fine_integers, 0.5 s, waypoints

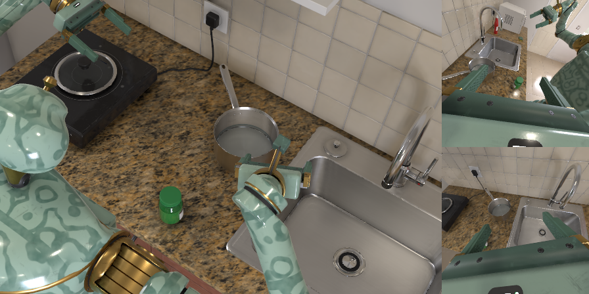R 397 -317 407, 79 23 -57, 37 -92 13, 110. L 464 177 400, 1 -93 -36, -100 -4 7, 110. Camera -279 -588 1391, 52 31 -80, 57 -82 5
39693,-31664,40693,-26616,-6108,-14327,11000,46408,17716,40033,15295,-14015,9684,11000

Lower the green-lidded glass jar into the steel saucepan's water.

39641,-31709,40743,-26613,-6109,-14339,11000,39437,5431,27560,17298,-14256,9891,11000
